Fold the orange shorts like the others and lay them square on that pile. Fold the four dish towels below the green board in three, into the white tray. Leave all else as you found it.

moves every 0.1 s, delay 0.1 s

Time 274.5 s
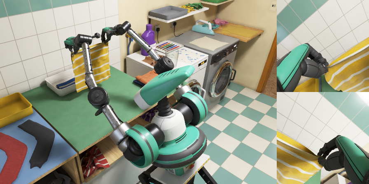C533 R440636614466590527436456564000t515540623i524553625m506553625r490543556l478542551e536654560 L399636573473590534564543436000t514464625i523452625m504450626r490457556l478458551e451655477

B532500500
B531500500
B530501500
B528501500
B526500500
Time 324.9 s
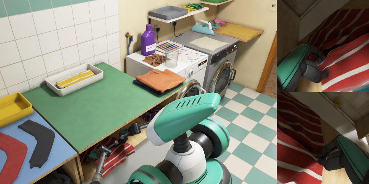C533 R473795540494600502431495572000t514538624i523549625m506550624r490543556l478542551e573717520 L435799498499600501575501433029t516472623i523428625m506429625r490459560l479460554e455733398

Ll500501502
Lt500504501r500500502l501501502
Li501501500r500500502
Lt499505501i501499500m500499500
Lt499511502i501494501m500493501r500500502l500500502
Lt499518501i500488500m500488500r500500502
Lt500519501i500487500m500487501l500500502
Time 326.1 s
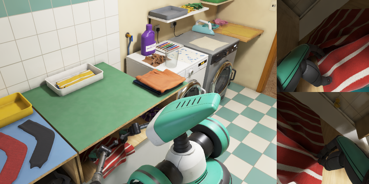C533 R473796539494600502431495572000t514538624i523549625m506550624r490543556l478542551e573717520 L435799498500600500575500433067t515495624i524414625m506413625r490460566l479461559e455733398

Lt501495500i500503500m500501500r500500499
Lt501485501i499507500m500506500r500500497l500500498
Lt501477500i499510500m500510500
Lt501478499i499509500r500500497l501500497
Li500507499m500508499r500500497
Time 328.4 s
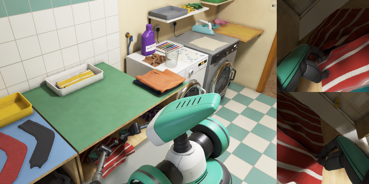C533 R473795539494600502431495572000t514538624i523549625m506550624r490543556l478542551e573717520 L435799498500600500575500434025t515472624i523433625m506431625r490459564l479460557e455733398

L500504499t501483495i499510498m500509498
Lt501488496i499507498m500507498r500500497l501499498
Li499505499r500500497l501499498
L501503499t500493498i500505499m500504499l501499498
L501504499i500505499m500505499r500499497l500500498
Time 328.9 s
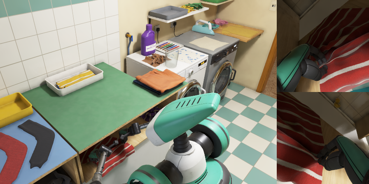C533 R473795540494600502431495572000t514538624i523549625m506550624r490543556l478542551e573717520 L435800498499600500575501434005t517460621i523441623m506439623r490459559l479459554e455733398

Ll500500498
L501504499t500496499i500504500m500503500r500499498l500500498
Lt499499500i500502500m500501500l500499498
Lt499502501i500501501m500500501r499499499
Lt499502502i500500501l500499500
Lt499504502i500499501m500499501r500500501l500500501
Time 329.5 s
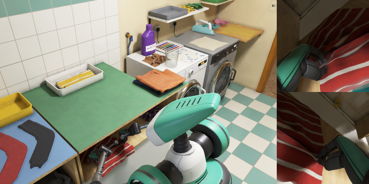C533 R473795540494600502431495572000t514538624i523549625m506550624r490543556l478542551e573717520 L434800498499600500575501434006t516462622i523442624m506440624r490457556l478459551e455733398

Lr500501503l501501503
Lr500501504l501501503
Lt499504501m500499501r500501504l501501503
Ll500501503
Lr500501502
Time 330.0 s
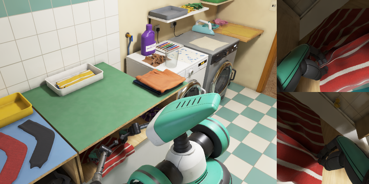C533 R473795539494600502431495572000t514538624i523549625m506550624r490543556l478542551e573717520 L434800498499600500575501434008t516463623i523442624m506440624r490459561l479460556e455733398

Lr500500502
Lt500499500i500501500m500501500r500500502l501500501
Lt500492498i500504499m500504499r500500499l501500500
L501504499t501486495i499507498m499507497r500500497l501499498
Lt501485494i499508497
L501503499i499508498m500507498r500500497l500500498
Lt501486495m500506498r500499497l500500498
L501503499
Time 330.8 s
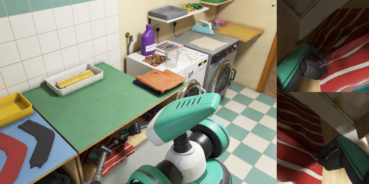C533 R473796540494600502431495572000t514538624i523549625m506550624r490543556l478542551e573717520 L435800498499600500575500434003t517461622i523444624m506442624r490459560l479460554e455733398

Lt500486495m500506497r500499498l500499498
Li498507497m500507497r500499498l500499498
hold
Lt500486495l500499499
Li499507498
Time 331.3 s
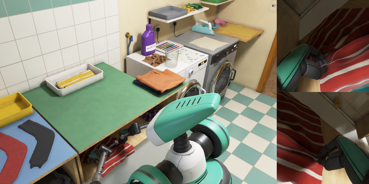C533 R473795540494600502431495572000t514538624i523549625m506550624r490543556l478542551e573717520 L435800498499600500575500434000t517460622i523445624m506445623r490458556l478459551e455733398

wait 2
Lt500486495i499508497
R501500499 L501502499500501500500
R504497495500499501500 L502494496503503500500
R508494491500498502500 L505486493505504500500r499499499
R513490486501498503500 L509479488506504502500t500486494m499506498
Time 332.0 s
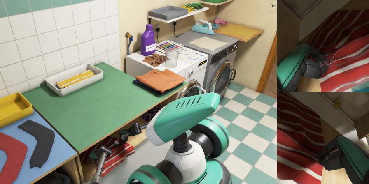C533 R475794537493600502430494571000t514538624i523549625m506550624r490543556l478542551e576716521 L436797497499600504573503432000t517459623i523444625m507444623r490457556l478458551e453733394

R518488481502499504500 L514479484507504503500
R520487478503500504500e525496504 L518482480506502504500
R521486477504500504500e525495503 L521486477505500504500
R522486477505500505500e525497501 L522488475505500504500t500485494i499509497m500506497
R522486477505500505500 L523487475505500505500
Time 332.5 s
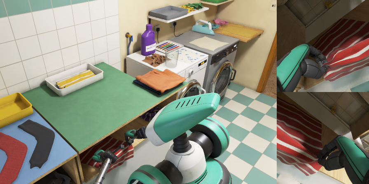C533 R486786525483598510431481570000t514538624i523549625m506550624r490543556l478542551e590715522 L446787485491598516570518430000t517460623i524444625m506445624r489457556l478458551e450734378

R522486476504500503500 L523486475504500504500e498498477
R522485476503500502500 L522485475503500503500e498496479
R522485476502500503500 L521485476502500502500m499507497e499496480
R521484477502499503500 L521484477502500502500e500497482
R519483479503499502500 L519483478502500503500e500497484
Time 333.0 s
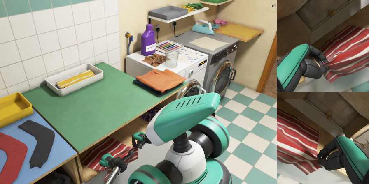C533 R497778513478596515432474568000t514538624i523549625m506550624r490543556l478542551e601713521 L457779473486597522568525432000t517460623i524445625m506445624r489457556l478458551e450732366

R516481482502500502500 L516481482502500503500e499496487
R512478486500500500500 L512478486500500500500e497494493
R508474490499500498500 L508475489498500498500e495491497
R506471492497500497500 L506471491497500497500
R506468493496500496500 L506467493496500497500
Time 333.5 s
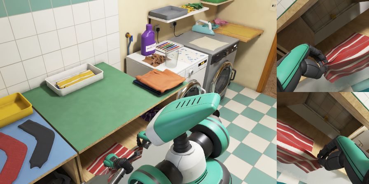C533 R503765506478597514431474568000t514538624i523549625m506550624r490543556l478542551e607709521 L463766465486597522569525432000t517460623i524445625m506445624r489457556l478458551e448728362

R505465494496500496500 L505466494496500497500
R502464495497500497500 L503465496496500497500
R500465498497500497500 L501466497497501497500
R500466499e498485503 L500467498498501497500e493486508
R500467499499500499500e498485503 L499467499e493486509
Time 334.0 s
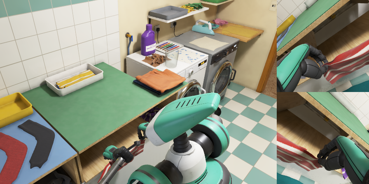C533 R505746504484598509430482569000t514538624i523549625m506550624r490543556l478542551e607701523 L465747463492598516569517430000t517460623i524445625m506445624r489457556l478458551e444723365

R499466499499500499500e497487502 L499466500499500499500e494488512
R499466499e496488502 L499467500e495489513
R499466500499500499500e496488502 L499467499499500500500e495488513
R499467500e494488501 L500467499499500499500
R499466500499500500500 L500466500
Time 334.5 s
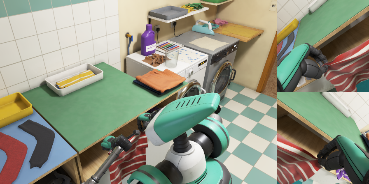C533 R505728504485599508430484569000t514538624i523549625m506550624r490543556l478542551e605694524 L465729463493599515570515430000t517460623i524445625m506445624r489457556l478458551e441716372

R500466500 L500466500
R500467500 L499467500500500501500
R499467500501500501500 L499467501e495482513
R499466501 L499467501501500501500e494472508
R499466501501500501500 L499467501501500502500e494465503
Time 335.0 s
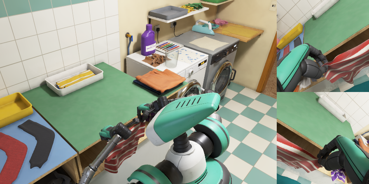C533 R504710504484598508430483569000t514538624i523549625m506550624r490543556l478542551e602688524 L464711463492599515569516430000t517460623i524445625m506445624r489457556l478458551e439706379

R499467501501500501500 L499468501501500502500e496463501
R499470501501500501500 L499470501e497469500
R498474501501500501500 L498473501501500500500e499474499
R498479502501500501500 L498479501501500501500e500479498
R499484501 L499484501e500486500
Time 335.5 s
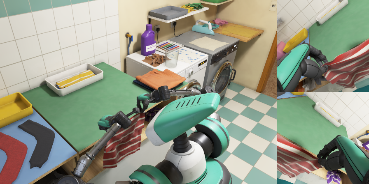C533 R503695505483598510430481569000t514538624i523549625m506550624r490543556l478542551e598683524 L463695464490598517569519430000t517460623i524445625m506445624r489457556l478458551e438690379

R500491500
L500498500
hold
hold
hold
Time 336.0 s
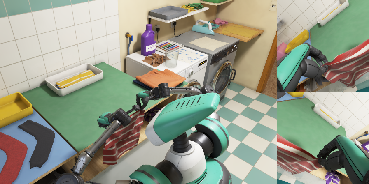C533 R503692505483598510430480569000t514538624i523549625m506550624r490543556l478542551e598682524 L463693464490598517569519430000t517460623i524445625m506445624r489457556l478458551e438689379

hold
hold
hold
hold
hold
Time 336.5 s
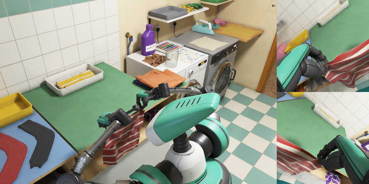C533 R503693505483598510430480569000t514538624i523549625m506550624r490543556l478542551e598682524 L463693464490598517569519430000t517460623i524445625m506445624r489457556l478458551e438689379

hold
hold
R501490500501500501500 L500489500501500501500e501490499
R501479500502500502500 L500478500502500501500e502480497
R500469501502500502500 L499468500502500502500e502478500
